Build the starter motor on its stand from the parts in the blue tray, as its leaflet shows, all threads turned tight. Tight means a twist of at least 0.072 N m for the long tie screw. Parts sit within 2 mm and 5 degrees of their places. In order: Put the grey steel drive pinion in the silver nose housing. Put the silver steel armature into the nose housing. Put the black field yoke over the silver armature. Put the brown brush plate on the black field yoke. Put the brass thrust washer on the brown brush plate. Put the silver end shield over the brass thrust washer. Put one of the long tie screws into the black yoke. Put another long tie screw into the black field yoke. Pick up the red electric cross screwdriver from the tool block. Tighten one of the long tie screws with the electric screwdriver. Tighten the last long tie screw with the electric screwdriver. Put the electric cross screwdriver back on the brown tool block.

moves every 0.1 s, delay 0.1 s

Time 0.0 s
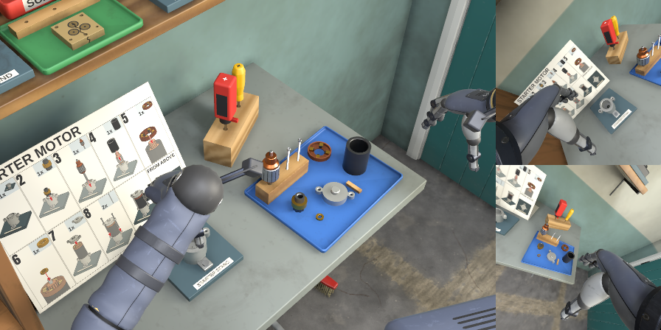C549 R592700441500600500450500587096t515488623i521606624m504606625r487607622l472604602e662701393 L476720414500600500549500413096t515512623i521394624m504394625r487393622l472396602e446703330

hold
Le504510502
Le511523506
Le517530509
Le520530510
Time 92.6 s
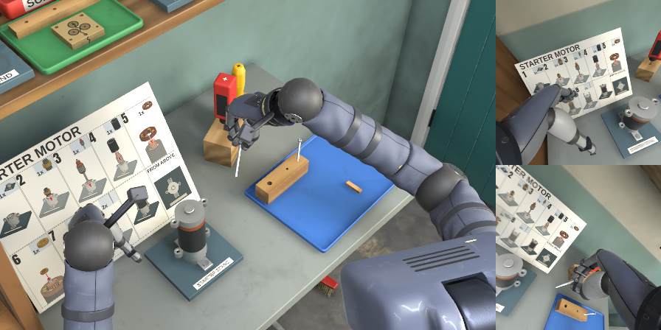C549 R499719458493599507432490572002t515538625i524555625m507554625r490540563l479540557e589715427 L445733412528592527569500427096t515512623i521394624m504394625r487393622l472396602e446745324

R468477465
R470481467
R473487471
R483500482
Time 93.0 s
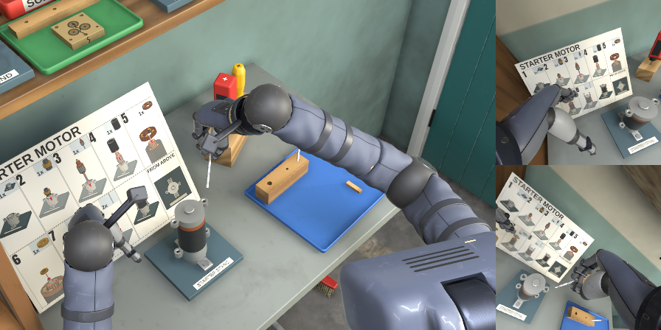C549 R485710444493599508432490572002t515538625i524555625m507554625r490540563l479540557e574710425 L444733412528592527569500427096t515512623i521394624m504394625r487393622l472396602e446745324

R494511493
R500511500
R501505501
hold
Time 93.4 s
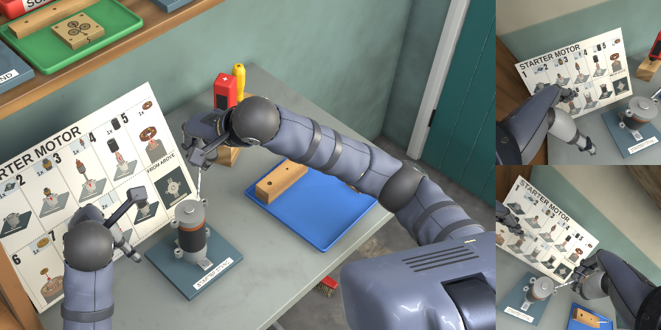C549 R482713441493599507432490572002t515538625i524555625m507554625r490540563l479540557e570711424 L445733412528592527569500427096t515512623i521394624m504394625r487393622l472396602e446745324

hold
hold
hold
hold
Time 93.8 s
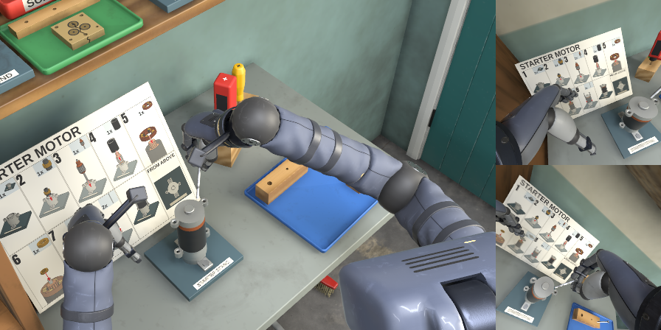C549 R482713440493599507432490572002t515538625i524555625m507554625r490540563l479540557e570711424 L444733412529592527569500427096t515512623i521394624m504394625r487393622l472396602e446745324

hold
R500500500499500498500e501492502
R500500500499500496500e500487503
R501500501499500495500e500486503
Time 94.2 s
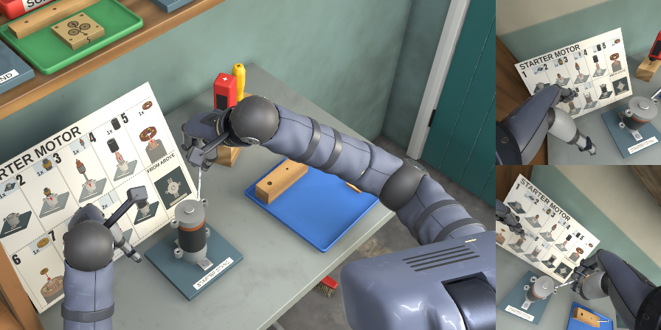C549 R482713441495600507432492572002t515538625i524555625m507554625r490540563l479540557e571710424 L445733412529592527569500427096t515512623i521394624m504394625r487393622l472396602e446745324

R501500501499500496500
R500500501499500496500
R500500500500500496500
hold
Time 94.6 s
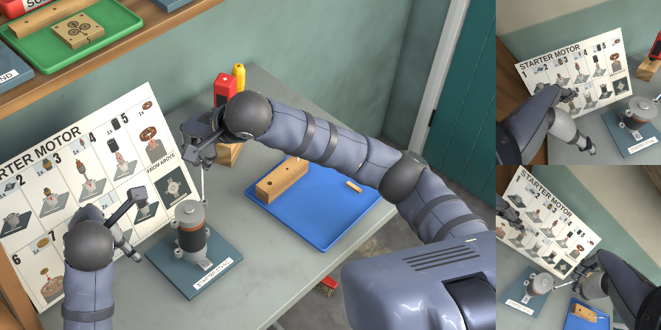C549 R483713441501600505431497572002t515538625i524555625m507554625r490540563l479540557e570705425 L445733412528592527569500427096t515512623i521394624m504394625r487393622l472396602e446745324

hold
hold
hold
hold
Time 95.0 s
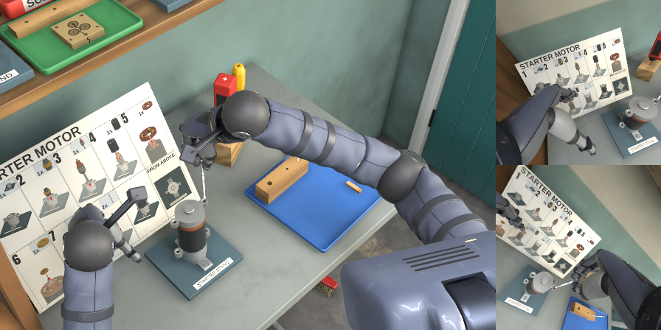C549 R483713441503600506431498573002t515538625i524555625m507554625r490540563l479540557e569705425 L445733412528592527569500427096t515512623i521394624m504394625r487393622l472396602e446745324

hold
hold
R499502499e504496502
R499505498499500500500e504493503
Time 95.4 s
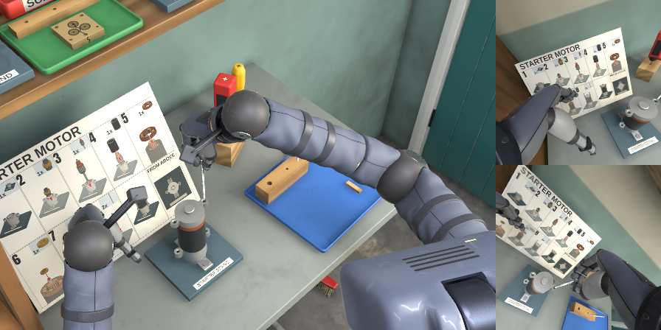C549 R483714441503600506431498573002t515538625i524555625m507554625r490540563l479540557e569705425 L444733412529592527569500427096t515512623i521394624m504394625r487393622l472396602e446745324

R500506499e504497502
R500507500e505498502
R500508499
R500507499
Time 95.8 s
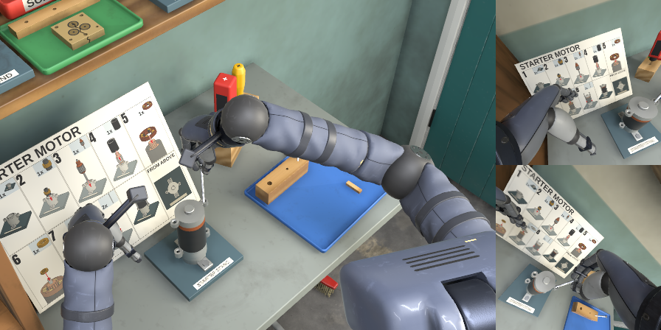C549 R482717441503600505431498573002t515538625i524555625m507554625r490540563l479540557e571703426 L444733412529592527569500427096t515512623i521394624m504394625r487393622l472396602e446745324

R500504500
hold
hold
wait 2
R500508500
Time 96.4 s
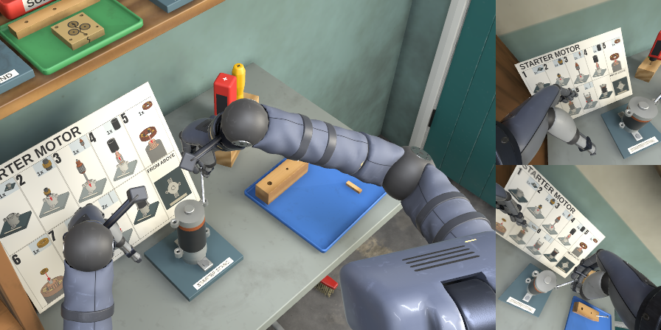C549 R482718440503600505431498573002t515538625i524555625m507554625r490540563l479540557e572704426 L445733412529592527569500427096t515512623i521394624m504394625r487393622l472396602e446745324

R501516501499500500500
R501523501
R500525501
R500525500
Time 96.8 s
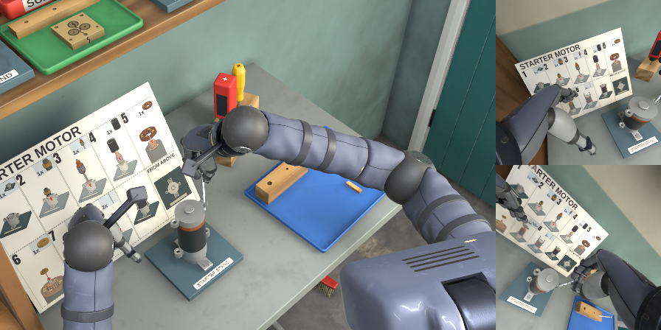C549 R483724441503600504431499573002t515538625i524555625m507554625r490540563l479540557e573707425 L444733412529592527569500427096t515512623i521394624m504394625r487393622l472396602e446745324

R500525499
R500523500
R500521500
R500515500
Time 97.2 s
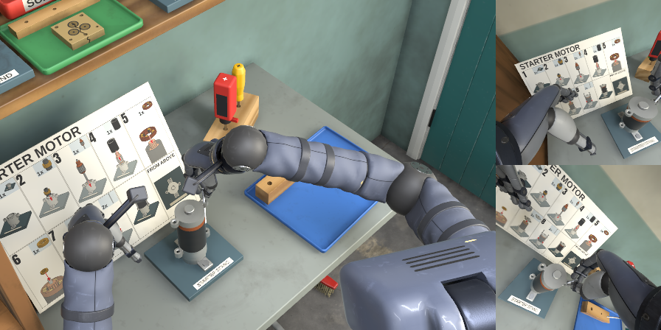C549 R482734441503600504431499573002t515538625i524555625m507554625r490540563l479540557e575713424 L444733412529592527569500427096t515512623i521394624m504394625r487393622l472396602e446745324

R501511500
hold
R500502500
hold
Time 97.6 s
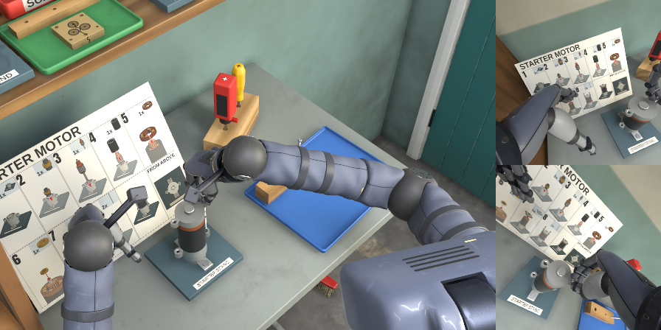C549 R483739441502600504431499573002t515538625i524555625m507554625r490540563l479540557e576716424 L445733412529592527569500427096t515512623i521394624m504394625r487393622l472396602e446745324

hold
Rt499502499
Rt500501500i500499500m500499500
Rt500499500i500501500m500501500
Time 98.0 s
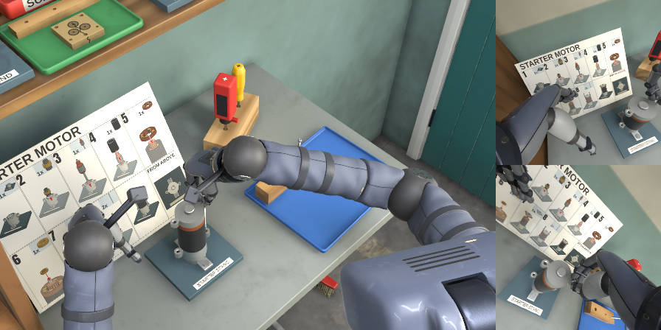C549 R482739441502600504431499573002t515538625i523555625m507554625r490540563l479540557e575716424 L445733412528592527569500427096t515512623i521394624m504394625r487393622l472396602e446745324

Rt501498500i500503500m500502500
Rt500497500i500504500m500504500
Rt500496500i500506500m500505500
Rt500494500i500511501m500511500r500500501l500500501
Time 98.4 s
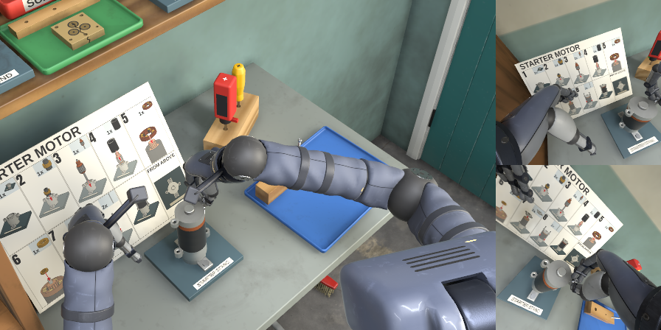C549 R482739441502600504431499573005t515535625i523556624m507556625r490540563l479540557e575716424 L445733412528592527569500427096t515512623i521394624m504394625r487393622l472396602e446745324

Ri500511501m500509500r500500502l500500502
Ri500511501m500505500
R500500500i500502501r500500502
Ri500498500m500499500l500500501
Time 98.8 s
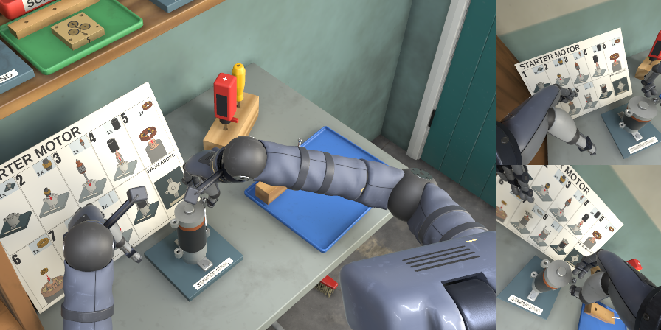C549 R482740441503600504431499573022t515530625i523567625m507566625r490540565l479540558e575716424 L445733412529592527569500427096t515512623i521394624m504394625r487393622l472396602e446745324

Ri500496500
R501498500
R502491502
R506484507500502500500
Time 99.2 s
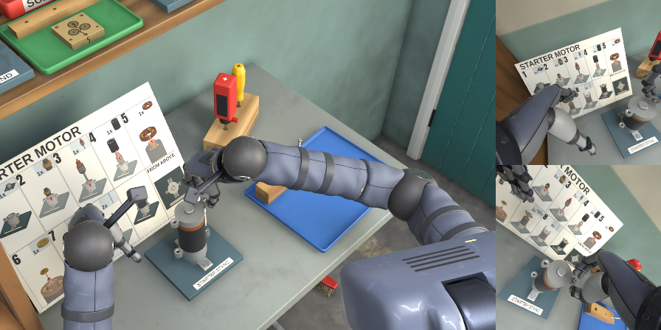C549 R483739441503600504431499573021t515529625i523565625m507565625r490540566l478539559e575716424 L445733412529592527569500427096t515512623i521394624m504394625r487393622l472396602e446745324

R517488518501505501500
R528495529501508502500e525497507
R535500536501510502500
R536500538501510502500
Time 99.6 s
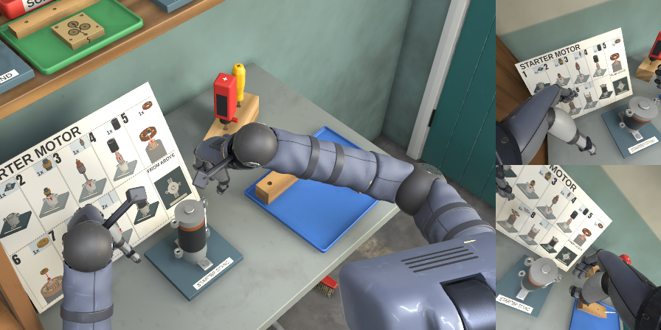C549 R489735448502600505436497577020t515529625i523565625m507565625r490540566l478540559e581714426 L444733412529592527569500427096t515512623i521394624m504394625r487393622l472396602e446745324

R535500538501510501500
R535500537501511501500
R535500537501511501500
R536500538501510502500
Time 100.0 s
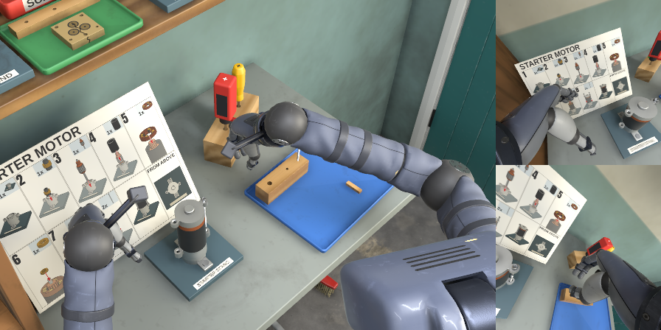C549 R504735464500600506449495586020t515529625i523565625m507565625r490540566l478540559e592714427 L445733412529592527569500427096t515512623i521394624m504394625r487393622l472396602e446745324

R536500538502510502500e523497501
R535500538502511501500e521495501
R535500537501511501500e518496500
R534502536501510502500e516499499
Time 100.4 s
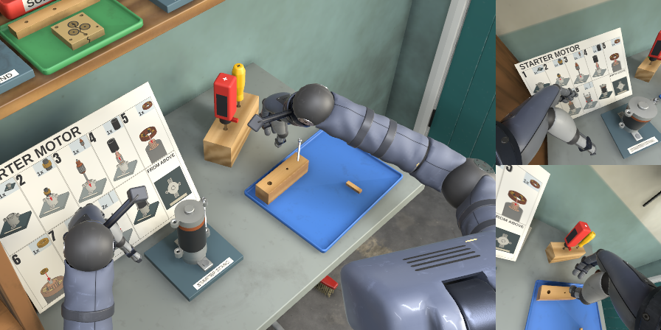C549 R519735480499600508463492593020t515529625i523565625m507565625r490540566l478540559e602713428 L445733412528592527569500427096t515512623i521394624m504394625r487393622l472396602e446745324

R529512531501508501500e515503497
R523522524501507501500
R513525514
R505520506
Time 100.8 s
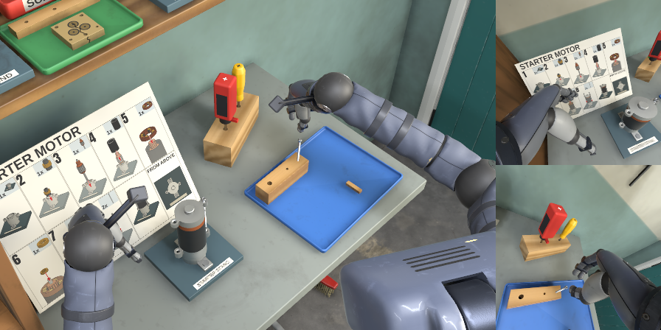C549 R532740494498600509475491596020t515529625i523565625m507565625r490540566l478540559e608714427 L445733412528592527569500427096t515512623i521394624m504394625r487393622l472396602e446745324

R500511500
R500504499501501500500
R500500499
hold
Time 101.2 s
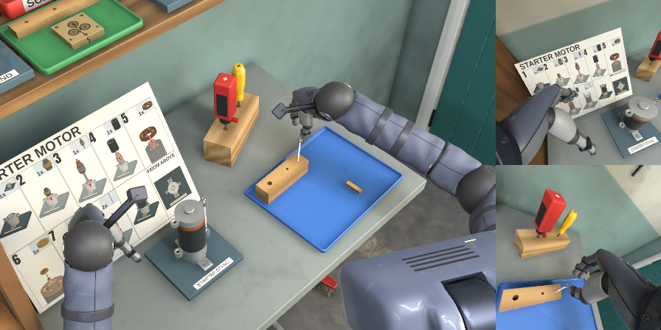C549 R533745495497599510477490597020t515529625i523565625m507565625r490540566l478540559e608716426 L444733412529592527569500427096t515512623i521394624m504394625r487393622l472396602e446745324

hold
hold
R500507499500499500500
R500514499
R500519499
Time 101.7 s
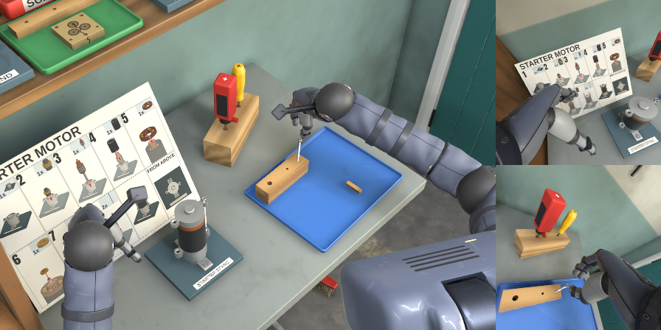C549 R533746495498599510477490597020t515529625i523565625m507565625r490540566l478540559e609717426 L444733412529592527569500427096t515512623i521394624m504394625r487393622l472396602e446745324

R500518500
R500516500
R500511500
R500506499
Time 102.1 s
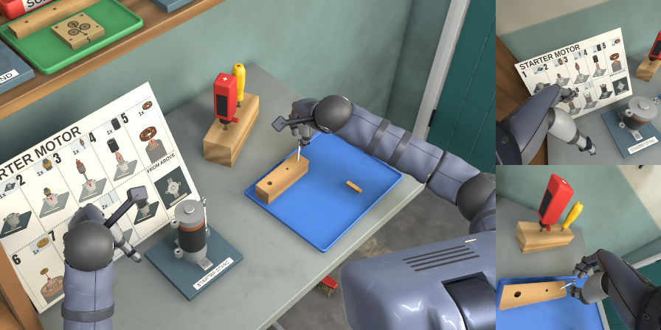C549 R533754495498599510476490597020t515529625i523565625m507565625r490540566l478540559e609720425 L445733412528592527569500427096t515512623i521394624m504394625r487393622l472396602e446745324

hold
hold
hold
Rt500506500i500495500m500495500
hold
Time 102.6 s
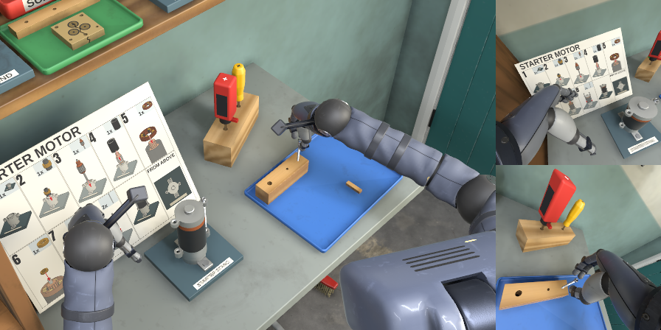C549 R533756495498599510476490597020t515529625i523565625m507565625r490540566l478540559e609721424 L445733412528592527569500427096t515512623i521394624m504394625r487393622l472396602e446745324

Ri500495500m500495500
Rt500506500i500494500m500495500
Rt500505500i500495500m500495500
Rt500505500i500494500m500494500
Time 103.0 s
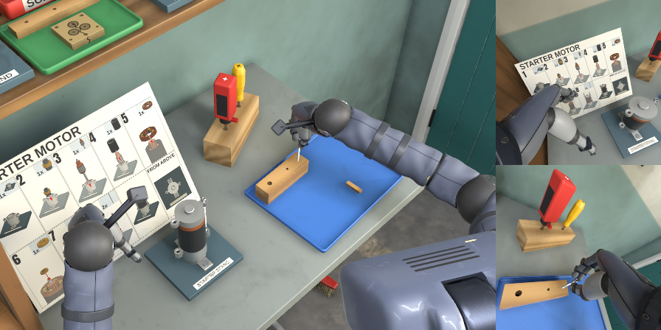C549 R533755495497599510476490597006t515537625i523558626m507558626r490540566l478540559e609721424 L445733412528592527569500427096t515512623i521394624m504394625r487393622l472396602e446745324

Rt500506500i500494500m500494500
Rt500505498i500498499m499499499
Rr500500498l501500499
Rl501500498
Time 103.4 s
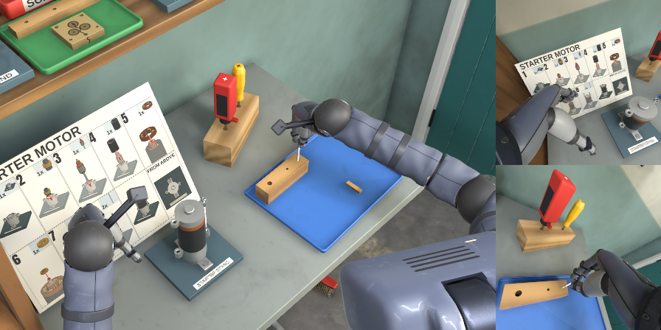C549 R533755495497599510476490597001t515539625i524555626m506555626r490540566l478540559e609721425 L445733412528592527569500427096t515512623i521394624m504394625r487393622l472396602e446745324

Rm500499499r500500498
Ri499498499r500501498l500500498
hold
R500493500
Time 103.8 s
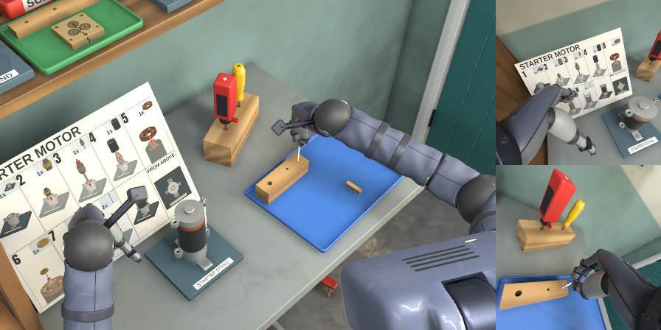C549 R533755495498599510476490597001t515540624i524556625m506556625r490540563l479540557e609721425 L445733412528592527569500427096t515512623i521394624m504394625r487393622l472396602e446745324

R500481500
R500467500
R500456500e499479507
R500450500
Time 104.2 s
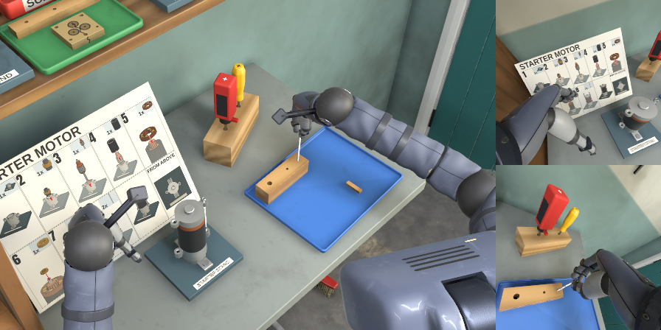C549 R533746495497599510476490597001t515540624i524556625m506556625r490541563l479540557e609718426 L445733412528592527569500427096t515512623i521394624m504394625r487393622l472396602e446745324

R500449499
R498450497499499499500
R494450494499497500500
R488452487500494500500
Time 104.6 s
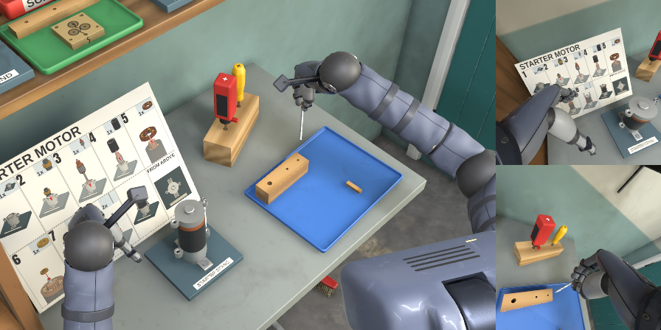C549 R533724494498600509475490596001t515540624i524556625m506556625r490541563l479540557e607708429 L445733412528592527569500427096t515512623i521394624m504394625r487393622l472396602e446745324

R480459479500491500500
R472469471500487500500
R467481465500484500500e487491502
R464491462500483500500e488495501
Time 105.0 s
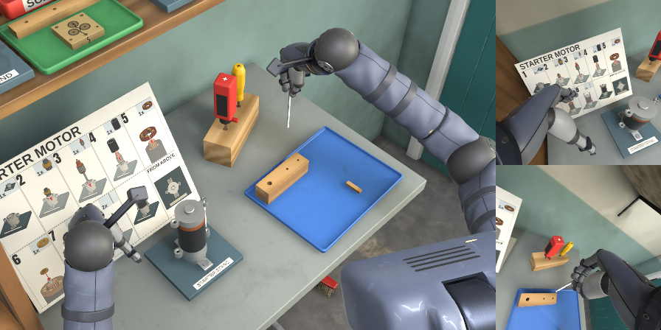C549 R523709484496600509461490591001t515540624i524556625m506556625r490541563l479540557e601702430 L445733412528592527569500427096t515512623i521394624m504394625r487393622l472396602e446745324

R462496460500482500500
R462499460500482500500
R462500460500482500500
R462501460499482500500
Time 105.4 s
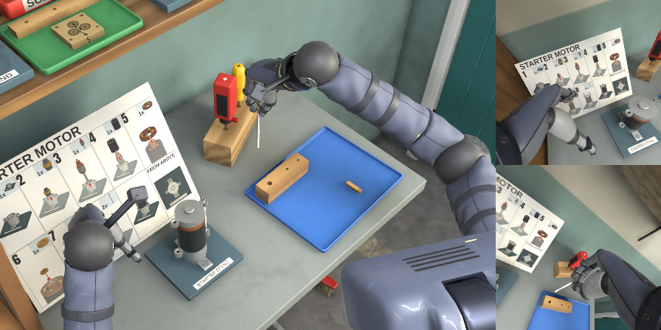C549 R507707467494599508438490578001t515540624i524556625m506556625r490541563l479540557e595701430 L445733412528592527569500427096t515512623i521394624m504394625r487393622l472396602e446745324

R462501460499482500500
R462500460500482500500
R462500459500481500500
R462499460500481501500
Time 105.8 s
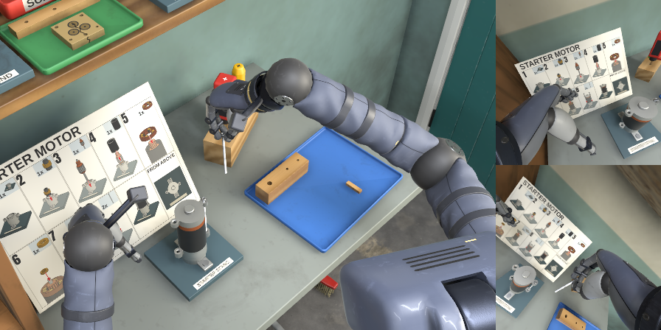C549 R490707450493600506420490559001t515540624i524556625m506556625r490541563l479540557e585702429 L445733412528592527569500427096t515512623i521394624m504394625r487393622l472396602e446745324

R462500460500482501500t501503500e473497494
R463501462500483500500
R466503464499484500500
R475508473499488501500
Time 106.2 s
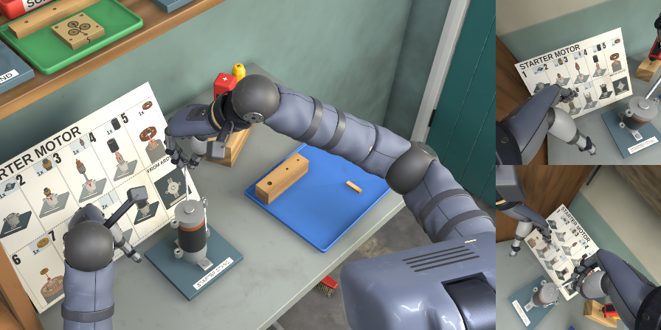C549 R474708434492600504407491536001t515540625i524556625m506556625r490541563l479540557e573701426 L445733412528592527569500427096t515512623i521394624m504394625r487393622l472396602e446745324

R488515486500494501500
R497515497
hold
hold
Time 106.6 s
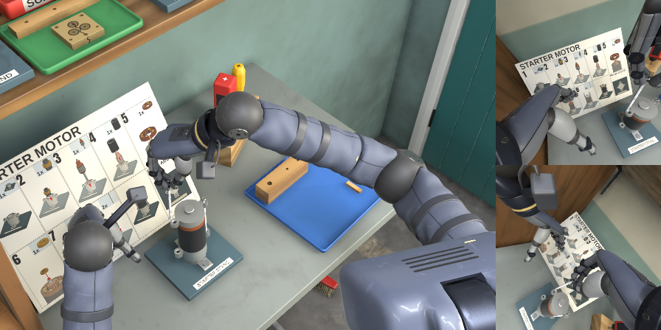C549 R469713428491600503404490528001t515540625i524556625m506556625r490541563l479540557e568704424 L445733412528592527569500427096t515512623i521394624m504394625r487393622l472396602e446745324

R500500499500500500500
hold
R500500500
hold
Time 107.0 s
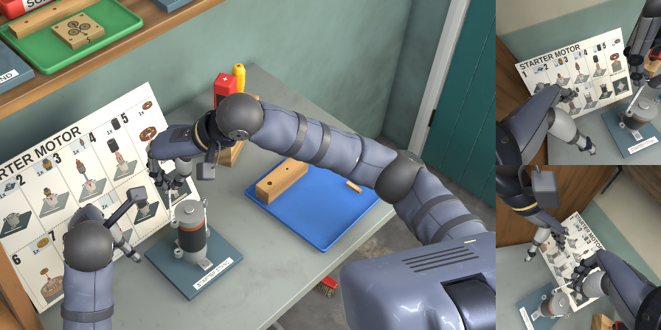C549 R469713428491600503404490528001t515540625i524556625m506556625r490541563l479540557e568704424 L444733412529592527569500427096t515512623i521394624m504394625r487393622l472396602e446745324

hold
hold
hold
R500500500500500499500
R500501500500500498500
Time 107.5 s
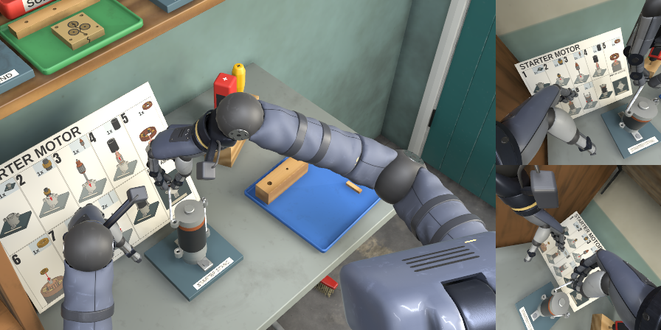C549 R469713428491600503404490528001t515540625i524556625m506556625r490541563l479540557e568704424 L444733412529592527569500427096t515512623i521394624m504394625r487393622l472396602e446745324

R501502499501500497500
R501503499501500497500
R500505499
R500508500
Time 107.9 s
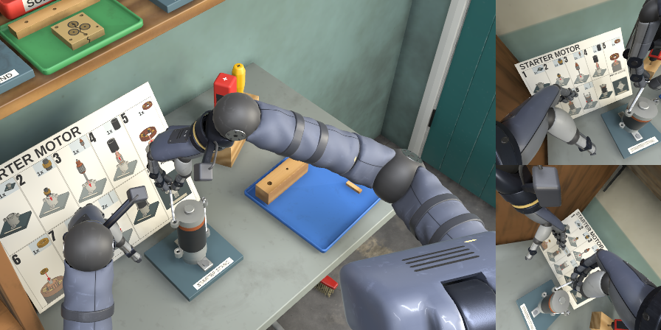C549 R470714428494600504404493528001t515540625i524556625m506556625r490541563l479540557e567703424 L444733412529592527569500427096t515512623i521394624m504394625r487393622l472396602e446745324

R500510500
R501509501
R501506500
hold
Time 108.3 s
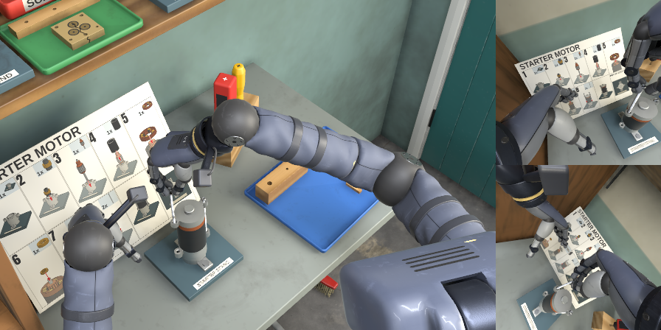C549 R470718428495600504404494528001t515540625i524556625m506556625r490541563l479540557e568706424 L445733412529592527569500427096t515512623i521394624m504394625r487393622l472396602e446745324

hold
hold
hold
R500507500
R499516499500500499500
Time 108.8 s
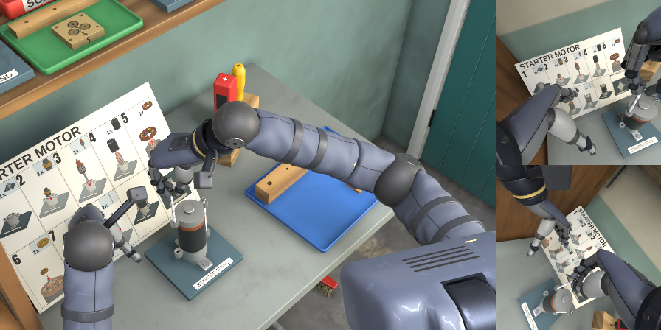C549 R470718428495600504404494528001t515540625i524556625m506556625r490541563l479540557e568706424 L444733412529592527569500427096t515512623i521394624m504394625r487393622l472396602e446745324

R500522499
R500524500
R500526500
R500525500
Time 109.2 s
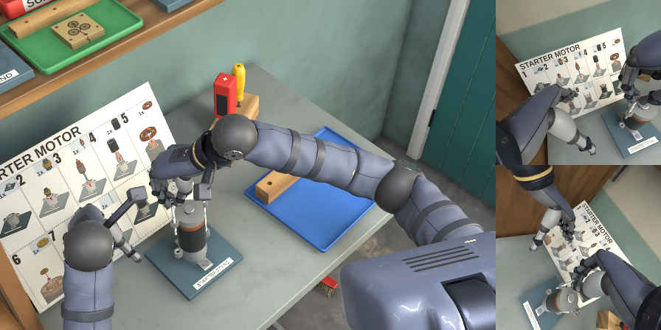C549 R469727428496600504404495528001t515540625i524556625m506556625r490541563l479540557e569711423 L444733412529592527569500427096t515512623i521394624m504394625r487393622l472396602e446745324

R500523500
R500520500
R501515500
R501511500
